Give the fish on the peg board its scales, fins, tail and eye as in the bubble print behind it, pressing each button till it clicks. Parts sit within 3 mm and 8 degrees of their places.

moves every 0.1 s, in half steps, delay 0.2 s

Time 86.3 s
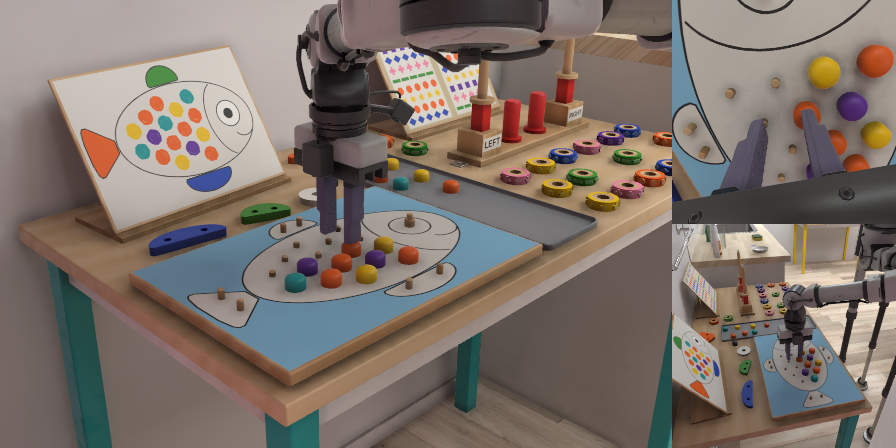C523 R500600469500600499569499428031e522516387

R500482502
R514466519
R531460540
R545472563
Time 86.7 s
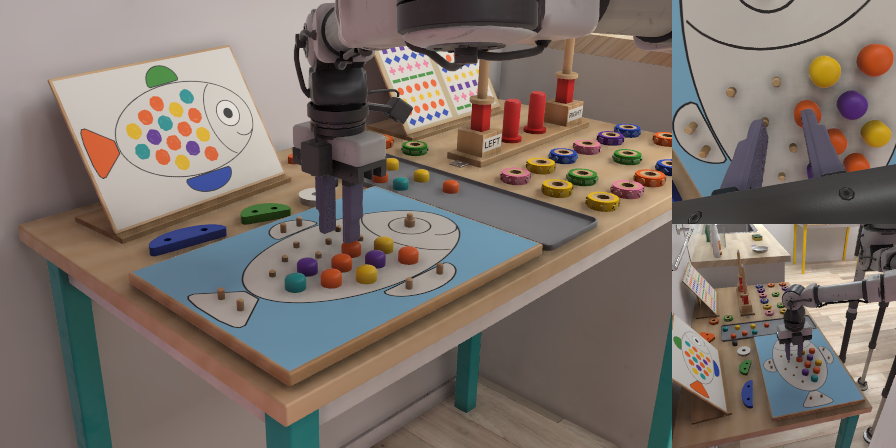C523 R500597470501600499569499428031e522514387

R554486578
R563494587
R568498591
R568500593
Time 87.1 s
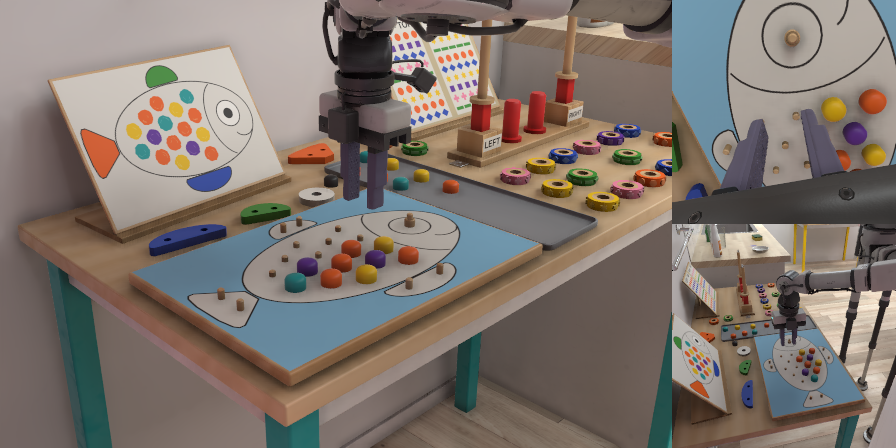C523 R510592484500600500569500428031e516512400

R568500593
R568500595
R568500593
R563504585
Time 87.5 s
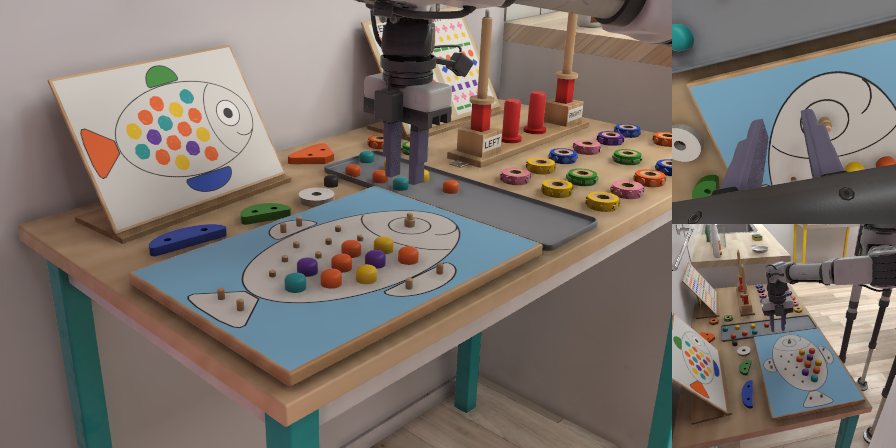C523 R525592504500600499569500428031e509513422

R554508574
R543516559
R531522542
R516516523
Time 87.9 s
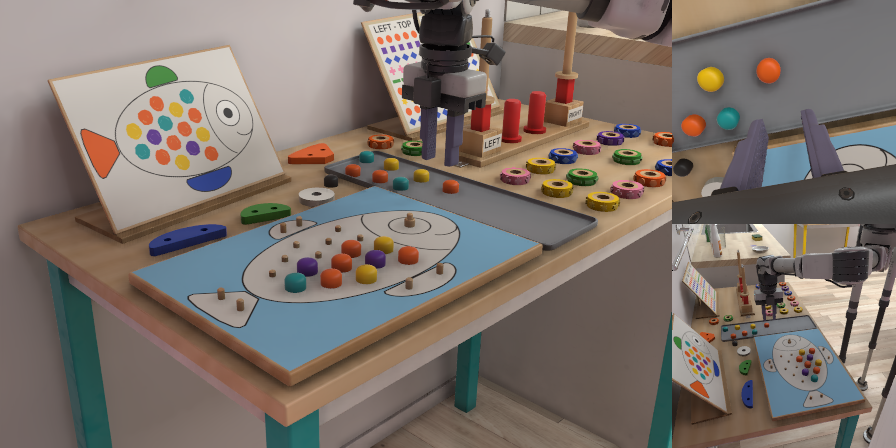C523 R537593522500600499569500428031e508514441

hold
hold
hold
hold
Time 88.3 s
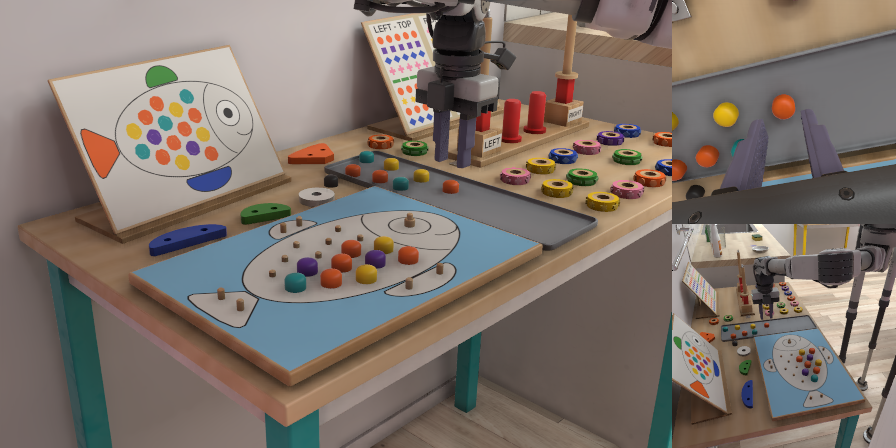C523 R540596526500600500569500428031e508516445

hold
R500520500
R500538500
R502542500
R500532502
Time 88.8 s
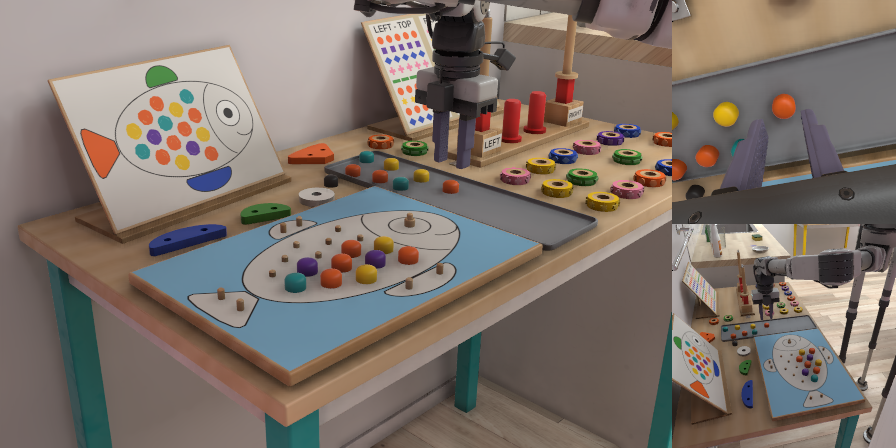C523 R540598526500600500569500428031e508518446

R500522500
R500512500
R502506500
hold
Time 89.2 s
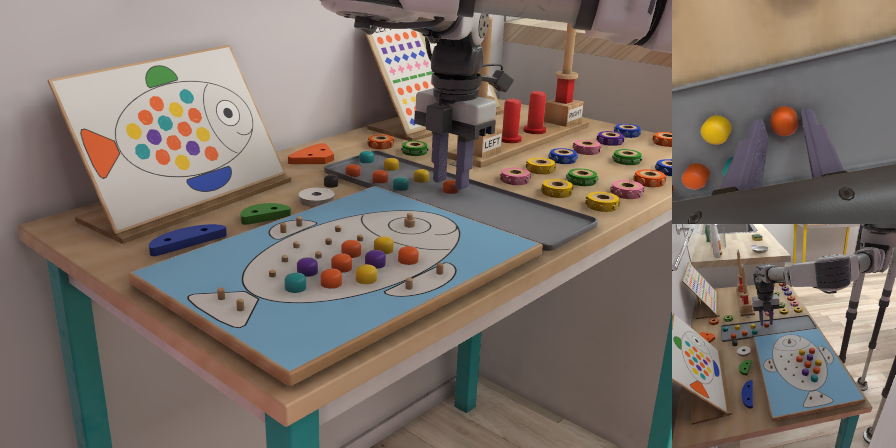C523 R540605526500600500569500428031e508521447

hold
hold
R500500500500500500469
hold
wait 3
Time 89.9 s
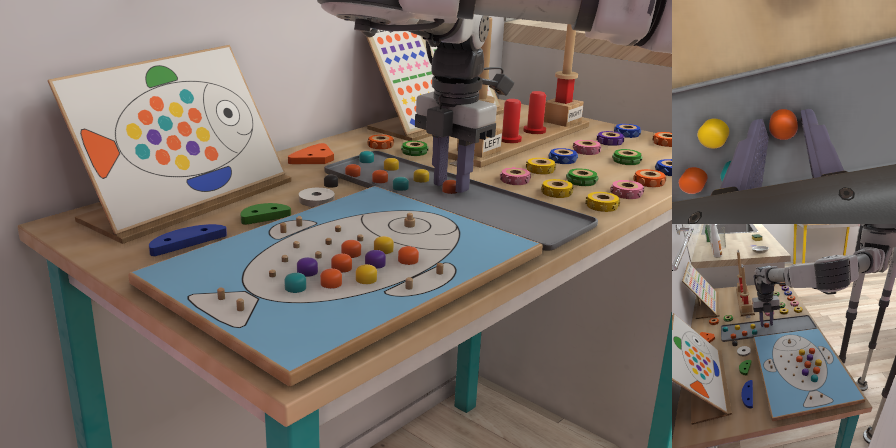C523 R540605526500600500569500428031e508521447

hold
R500488500
R500468500
R491454487
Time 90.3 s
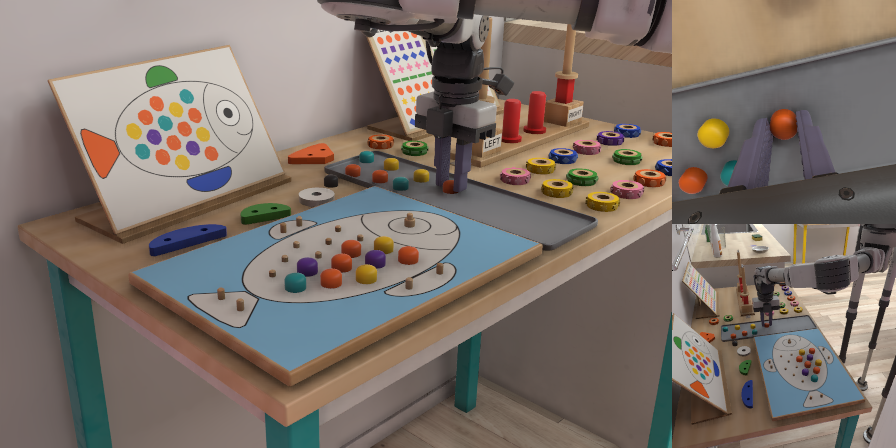C523 R540605526500600500569500428023e508520447

R477450468
R461456445
R448468424
R436480409e507492385
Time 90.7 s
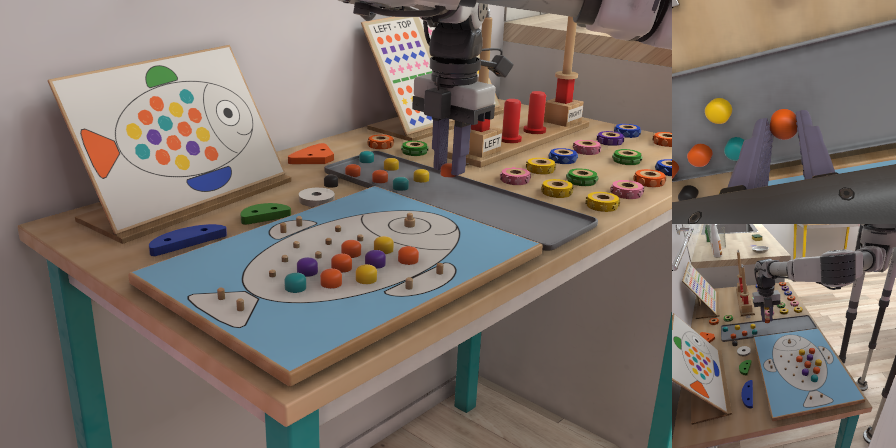C523 R537595522500600500569500428023e508514437

R432490401e514498380
R430496397e525494382
R430498397
R434500403
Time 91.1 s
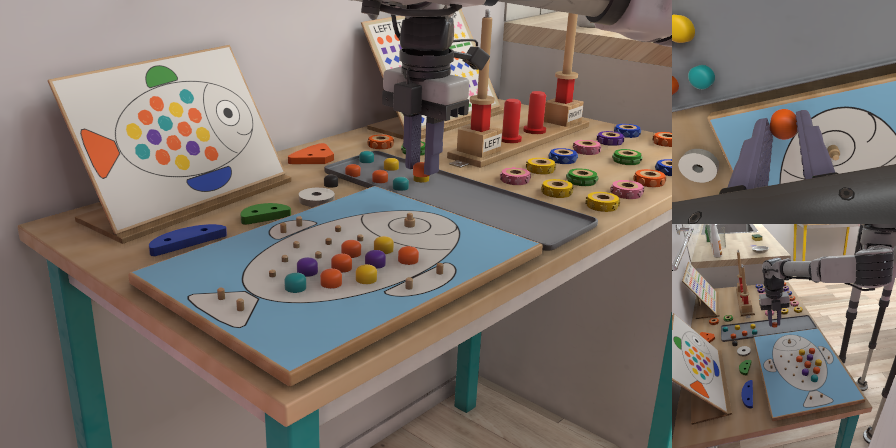C523 R524592502500600500569500428023e511512412

R441502412
R450504428
R461506445
R475506464
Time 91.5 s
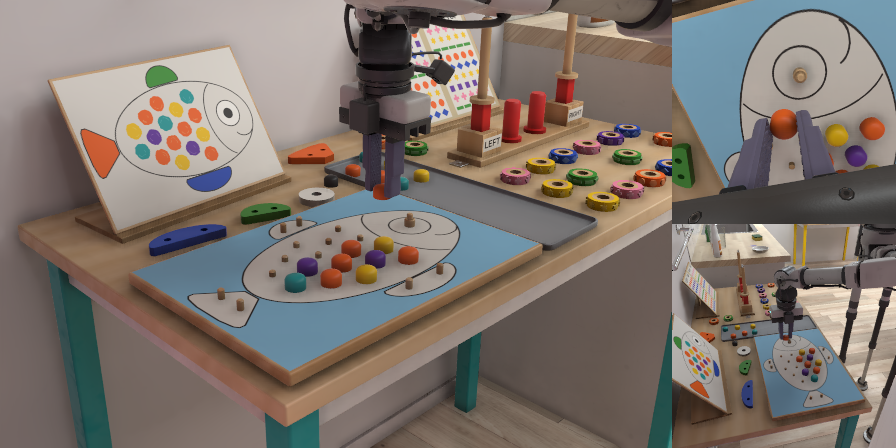C523 R510592481500600500569500428023e519512393

R489504485
hold
hold
hold
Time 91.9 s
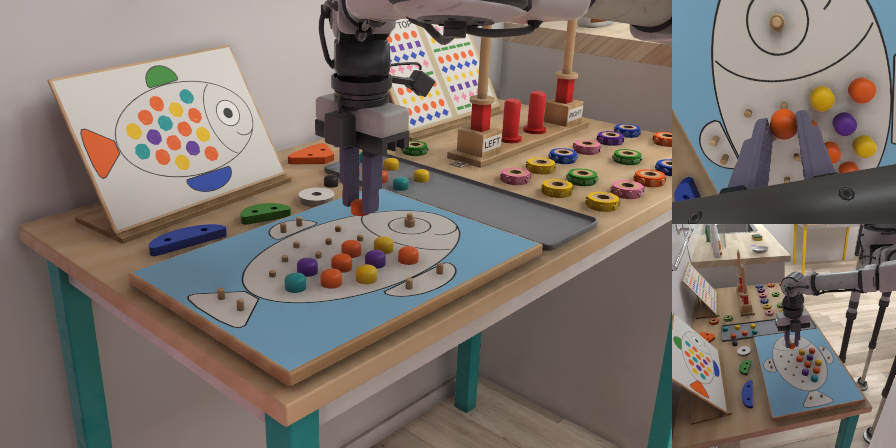C523 R506592475500600500569500428023e521512389

R500518500
R500536502
R498536502
R500526500
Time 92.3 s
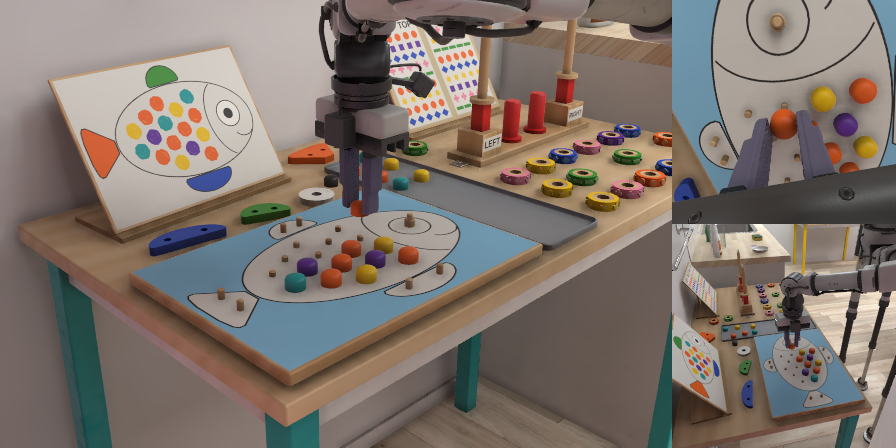C523 R506595475500600500569500428023e520514390

R500518500
R500514500
R500512500
R500514500
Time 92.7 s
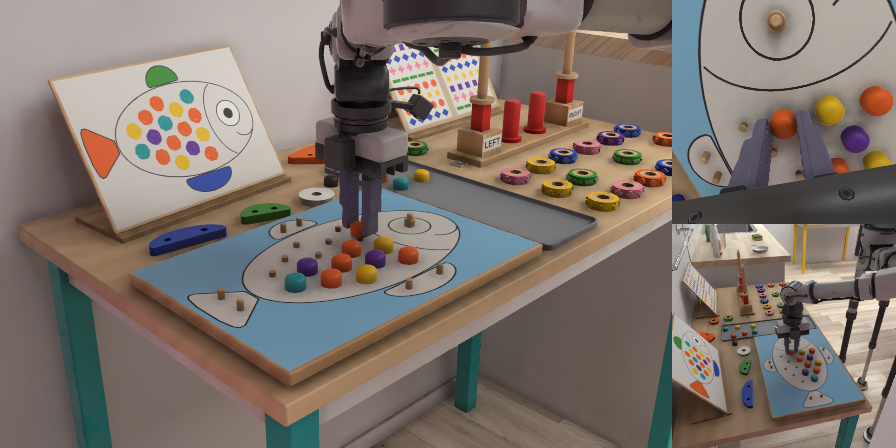C523 R506600475500600500569500428023e519516390

R500514502
R500514502
hold
hold
